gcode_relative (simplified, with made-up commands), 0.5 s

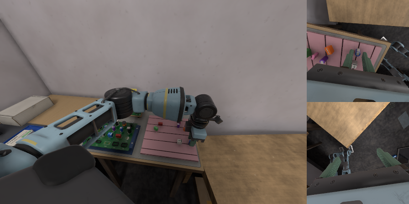R 341 -363 218, 0 0 -100, 0 -100 0, 110. L 536 44 33, 0 0 -100, -92 -40 0, 27. Base. Head 32 36. Camera 196 46 472, 69 43 -59, 53 -85 0

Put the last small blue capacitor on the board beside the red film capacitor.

T2 G91 G1 X-0.1 Y0.0 Z-10.0
